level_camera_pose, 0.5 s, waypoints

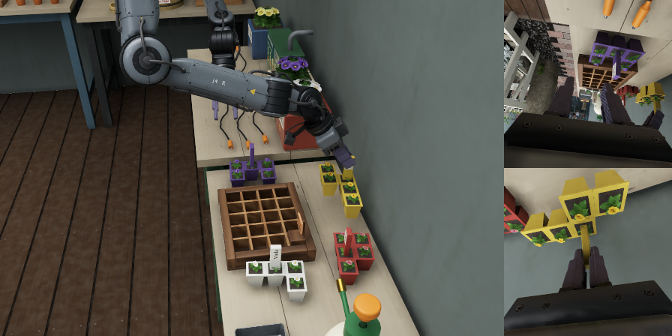R 238 704 958, 59 81 1, -1 0 100, 12. L -75 691 1155, 5 74 -67, 100 0 7, 44. Camera 1669, 0 61 80, 100 0 0
R559676489559581501499500600012 L481673539505574433600500507044

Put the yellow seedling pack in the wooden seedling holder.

R554662484557581484528500596011
